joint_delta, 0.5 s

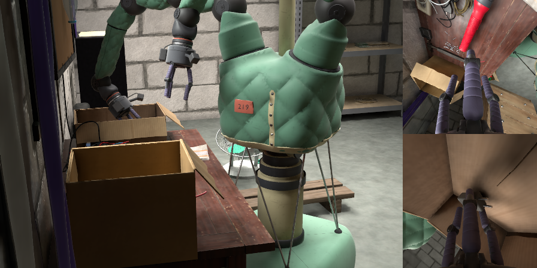R joints 82 56 10 71 -2 64 -87, 94 -552 42, -8 67 -74, 9 -73 -67, 41. L joints -62 44 20 105 -58 32 24, 313 -217 266, 34 0 -94, -94 -1 -34, 62. Torso joints 102. Camera 1621 764 639, -79 -54 -29, -55 83 -2

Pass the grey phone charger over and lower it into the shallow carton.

R501514500487500497499488 L500501499499501501499500
